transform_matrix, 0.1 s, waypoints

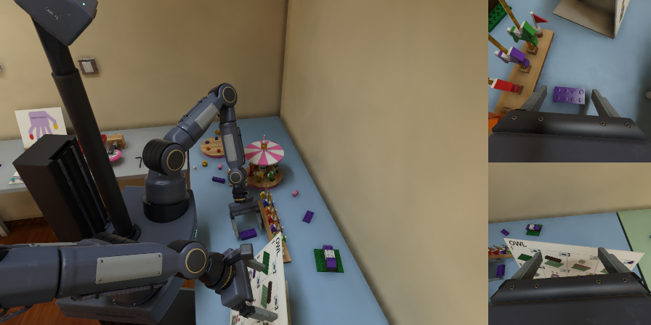R 413 -216 338, 68 18 -71, 25 -97 0, 110. L 343 206 33, 23 -53 -82, -91 -40 1, 88. Base. Camera 405 -586 987, -8 79 -61, 100 9 -1
right matrix: 0.684 0.254 0.684 0.413 0.180 -0.967 0.180 -0.216 0.707 0.000 -0.707 0.338; gripper: 0.110
left matrix: 0.333 -0.915 0.228 0.343 -0.747 -0.404 -0.528 0.206 0.575 0.005 -0.818 0.033; gripper: 0.088
base: 0.000 0.000 0.000

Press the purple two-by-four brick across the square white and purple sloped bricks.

right matrix: 0.683 0.254 0.684 0.412 0.179 -0.967 0.181 -0.216 0.708 -0.001 -0.706 0.338
left matrix: 0.333 -0.915 0.228 0.343 -0.748 -0.403 -0.527 0.206 0.574 0.005 -0.819 0.021
